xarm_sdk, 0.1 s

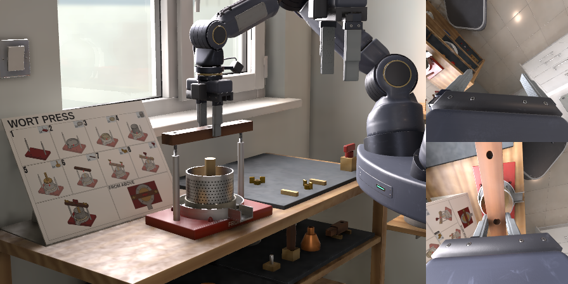R 527 -142 219, 0 0 -100, -62 79 0, 36. L 393 423 406, 0 0 -100, 0 100 0, 110. Base. Camera 708 1430 490, -12 -98 -18, -99 12 -1
right.set_servo_cartesian([526.5, -142.2, 219.5, 179.8, 0.0, -141.8])
right.set_gripper_position(276)
left.set_servo_cartesian([392.9, 422.8, 406.1, -179.9, -0.1, 180.0])
left.set_gripper_position(850)
base.move(0.0, 0.0, 0.0)

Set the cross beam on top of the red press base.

right.set_servo_cartesian([526.4, -142.6, 213.8, 179.8, 0.0, -141.7])
right.set_gripper_position(199)
left.set_servo_cartesian([392.9, 422.9, 406.0, -180.0, -0.1, 180.0])
base.move(0.0, 0.1, 0.0)
